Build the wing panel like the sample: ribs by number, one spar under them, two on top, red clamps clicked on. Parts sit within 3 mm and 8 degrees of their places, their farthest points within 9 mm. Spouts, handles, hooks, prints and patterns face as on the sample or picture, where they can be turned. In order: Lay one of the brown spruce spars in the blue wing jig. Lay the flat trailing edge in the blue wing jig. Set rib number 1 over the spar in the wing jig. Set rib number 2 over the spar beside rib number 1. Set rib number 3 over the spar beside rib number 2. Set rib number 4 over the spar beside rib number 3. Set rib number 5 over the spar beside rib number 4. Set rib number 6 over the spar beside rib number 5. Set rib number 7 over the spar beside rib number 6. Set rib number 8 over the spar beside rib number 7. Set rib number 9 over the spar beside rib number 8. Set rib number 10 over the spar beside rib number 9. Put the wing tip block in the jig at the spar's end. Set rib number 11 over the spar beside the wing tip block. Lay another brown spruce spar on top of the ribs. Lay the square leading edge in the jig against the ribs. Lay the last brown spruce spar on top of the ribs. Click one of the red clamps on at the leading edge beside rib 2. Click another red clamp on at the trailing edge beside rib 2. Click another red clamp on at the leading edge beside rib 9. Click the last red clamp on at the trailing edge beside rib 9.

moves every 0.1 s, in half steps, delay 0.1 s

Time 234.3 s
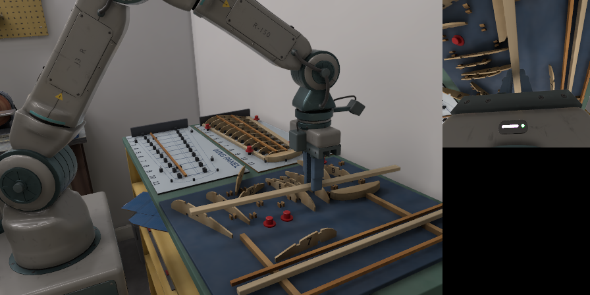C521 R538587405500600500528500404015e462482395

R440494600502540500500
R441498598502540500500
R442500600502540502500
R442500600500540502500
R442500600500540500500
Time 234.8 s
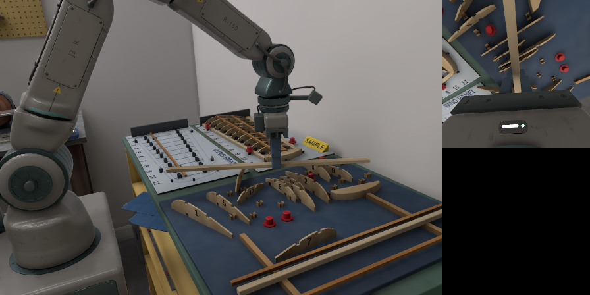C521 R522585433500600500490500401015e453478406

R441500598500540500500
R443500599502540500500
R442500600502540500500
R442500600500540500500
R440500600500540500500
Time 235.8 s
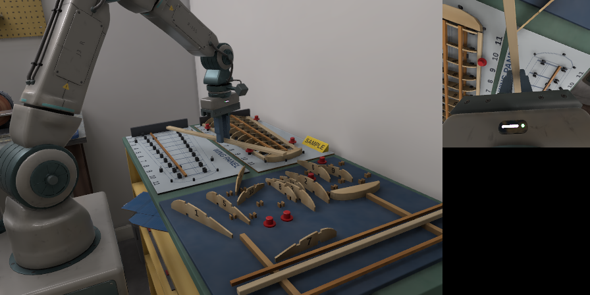C521 R492585483500600500428500431015e441480427

R443500599500540500500
R442504600502540500500
R441510598502540500500
R448524589502536500500
R459542571500528500500
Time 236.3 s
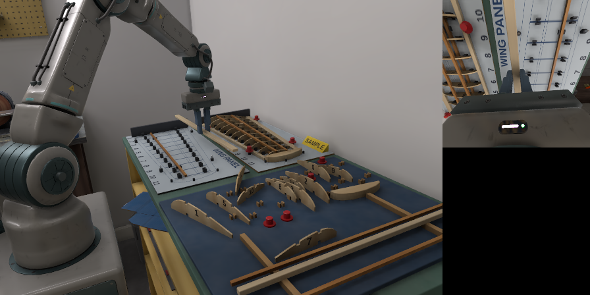C521 R479586506499600500410499457015e436486442

R475548545500518500500
R489540519502510500500
R497524504
R500512498
R500506500
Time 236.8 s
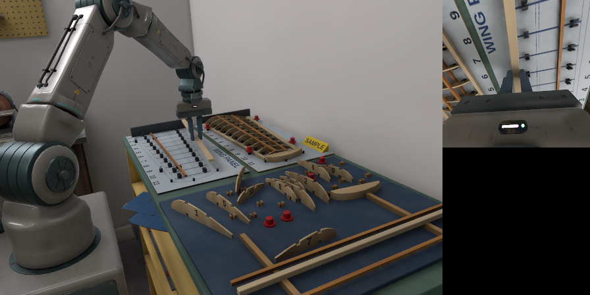C521 R471595519499600500403499475015e435493451

R500502500
hold
hold
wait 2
R502512498498500500500
R505522497
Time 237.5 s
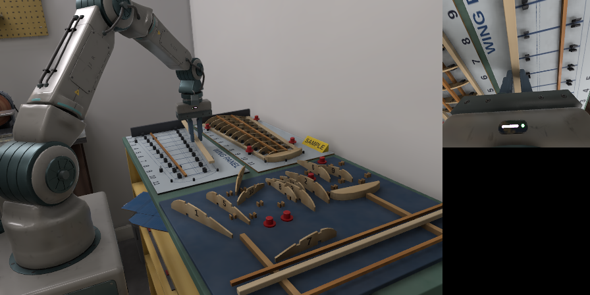C521 R471596519499600500403499474015e435493451

R502526498
R502520498
R502512500
R504508503
R504504503
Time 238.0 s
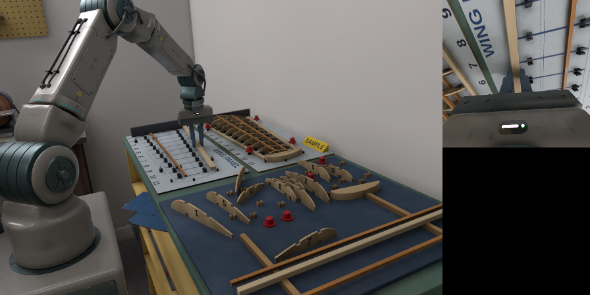C521 R472601519499600500403499474015e436495453

R502504500
hold
hold
hold
R500500500500500500510
R500500500500500500507
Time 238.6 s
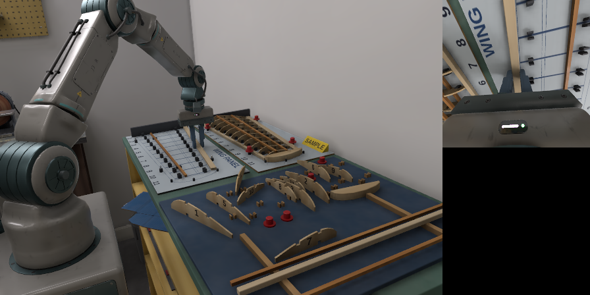C521 R472602519499600500403499474015e436496454

hold
hold
R500492498
R500482498
R501462496
R501438492500498500500
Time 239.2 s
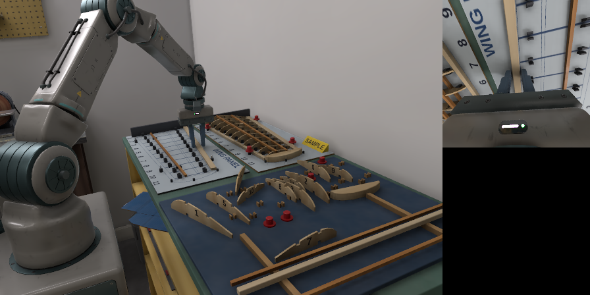C521 R472601519499600499403499474022e436495453

R501428470500494500500
R502436436500490500500
R502456405500488500500
R500474391500488500500
R499488389500486502500
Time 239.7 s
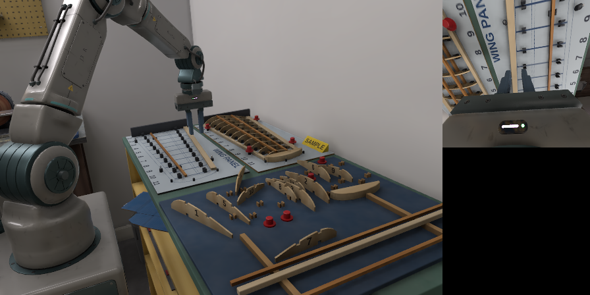C521 R472586507500600500405500469022e433485441

R501496389500484502500
R503498389500484502500
R501500387500486502500
R501500387500486502500
R501500387500486502500
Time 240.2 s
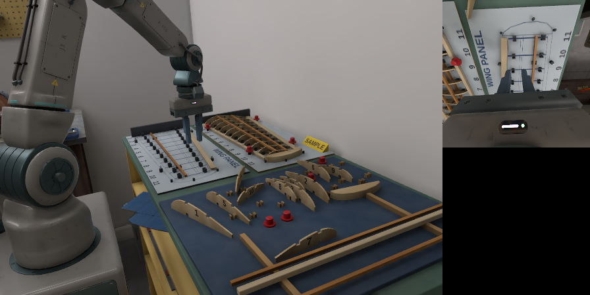C521 R473584479499600500410499457022e429474422

R501500389500486502500
R503500389500486500500
R503500387500484500500
R501500387500484502500
R501500387498486502500
